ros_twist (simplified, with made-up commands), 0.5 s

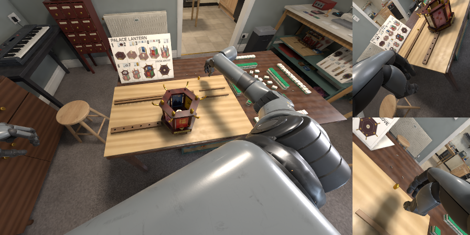R 638 -562 113, 5 -7 -100, 99 -16 6, 20, tips 17 28 124, 25 66 125, 6 65 125, -13 40 66. L 452 348 265, 1 0 -100, -57 82 -1, 20, tips 16 -29 123, 25 -65 124, 6 -65 125, -13 -40 66. Base. Head -27 58. Camera 112 -32 647, 47 -25 -84, -46 -89 0

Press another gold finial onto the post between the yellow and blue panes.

right_twist: {linear: {x: 0.107, y: 0.026, z: -0.014}, angular: {x: -0.15, y: 0.13, z: -0.15}}
right_gripper: {position: 0.020}
right_thumb: {thumb_x: 0.000, thumb_y: 0.000, thumb_z: 0.000}
right_index: {index_x: 0.000, index_y: 0.000, index_z: 0.000}
right_middle: {middle_x: 0.000, middle_y: 0.000, middle_z: 0.000}
right_ring: {ring_x: 0.000, ring_y: 0.000, ring_z: 0.000}
left_twist: {linear: {x: 0.000, y: 0.000, z: 0.000}, angular: {x: 0.00, y: 0.00, z: 0.00}}
left_gripper: {position: 0.020}
left_thumb: {thumb_x: 0.000, thumb_y: 0.000, thumb_z: 0.000}
left_index: {index_x: 0.000, index_y: 0.000, index_z: 0.000}
left_middle: {middle_x: 0.000, middle_y: 0.000, middle_z: 0.000}
left_ring: {ring_x: 0.000, ring_y: 0.000, ring_z: 0.000}
cmd_vel: {linear: {x: 0.000, y: 0.000}, angular: {z: 0.000}}
head: {pan: 0.00, tilt: 0.00}
